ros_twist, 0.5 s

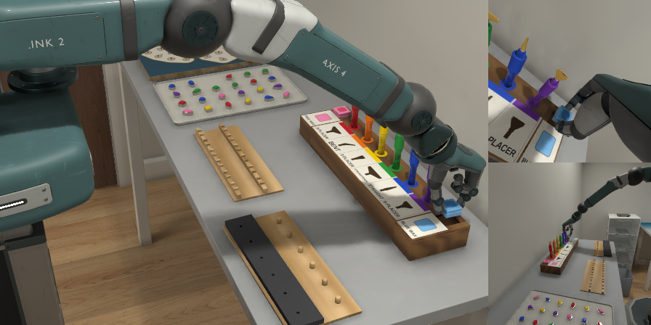R 66 769 80, -1 2 -100, 4 100 2, 14, tips 15 25 124, 15 64 126, 7 46 63. Base. Camera 789 145 747, -79 29 -55, 35 94 -1

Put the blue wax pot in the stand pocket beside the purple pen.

twist: {linear: {x: -0.001, y: 0.001, z: -0.031}, angular: {x: 0.00, y: -0.03, z: 0.02}}
gripper: {position: 0.000}
thumb: {thumb_x: 0.000, thumb_y: 0.000, thumb_z: 0.000}
index: {index_x: 0.000, index_y: 0.000, index_z: 0.000}
middle: {middle_x: 0.000, middle_y: 0.000, middle_z: 0.000}
cmd_vel: {linear: {x: 0.000, y: 0.000}, angular: {z: 0.000}}
